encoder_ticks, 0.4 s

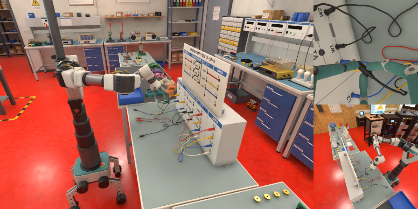R joints 96 44 -108 118 54 -72 -50, 654 -144 993, 51 -3 -86, -58 72 -37, 15, tips 0 -20 200, 10 1 197, -11 1 197. Torso joints 396. Base. Camera 258 -1279 1619, 24 85 -48, 96 -28 -1
3139,2548,824,3396,2668,1229,1482,15,0,-20,200,10,1,197,-11,1,197,396,0,0,2048

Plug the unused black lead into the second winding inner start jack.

3173,2543,717,3294,2596,1367,1045,0,0,-20,200,-8,-1,190,6,-1,191,394,0,0,2048
